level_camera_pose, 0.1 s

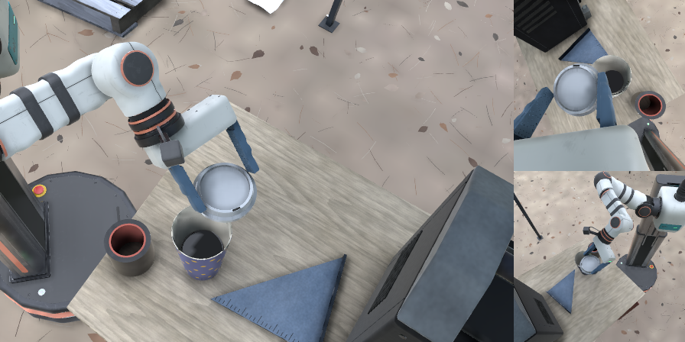R -23 709 329, 47 71 -53, -75 0 -66, 89. Camera 913, 7 88 47, 100 -8 0
R494677332547571447425500434089

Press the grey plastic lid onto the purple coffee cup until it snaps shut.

R493677331544571445422500438085
